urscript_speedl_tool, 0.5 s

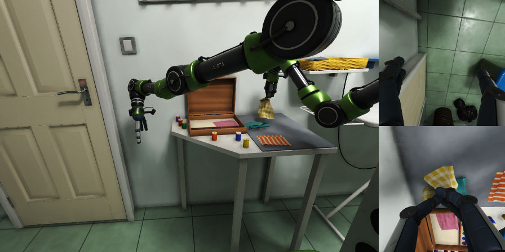R 440 253 1001, 0 100 9, 5 9 -99, 0, tips 0 -4 144, 12 -3 145, -12 4 148. L -259 382 827, 0 100 0, 7 0 -100, 126, tips 0 75 145, 12 -74 147, -12 -74 147. Base. Camera 1200, -1 39 92, 100 4 0

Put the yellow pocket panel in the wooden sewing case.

speedl(in_tool([0.002, 0.000, 0.000, 0.00, 0.00, 0.00]), a=5) # right
rq_move(255) # right
set_thumb([0.000, 0.000, 0.000]) # right
set_index([0.000, 0.000, 0.000]) # right
set_middle([0.000, 0.000, 0.000]) # right
speedl(in_tool([0.002, 0.001, -0.002, 0.00, -0.01, 0.00]), a=5) # left
rq_move(0) # left
set_thumb([0.000, 0.000, 0.000]) # left
set_index([0.000, 0.000, 0.000]) # left
set_middle([0.000, 0.000, 0.000]) # left
set_base([0.000, 0.112, 0.000])
